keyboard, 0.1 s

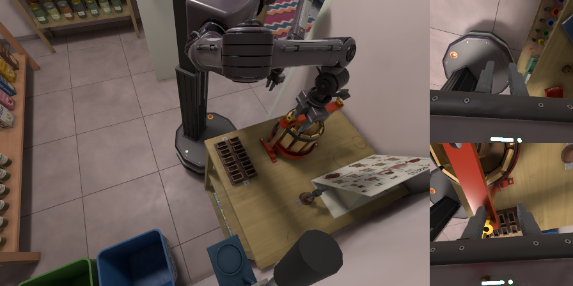R 350 587 420, 0 100 0, 23 0 -97, 49. L 378 845 854, 0 100 0, 53 0 -85, 22. Base. Camera 1618, 6 87 48, 100 -6 0

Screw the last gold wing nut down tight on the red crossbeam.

R> a1 s7 q3 x1
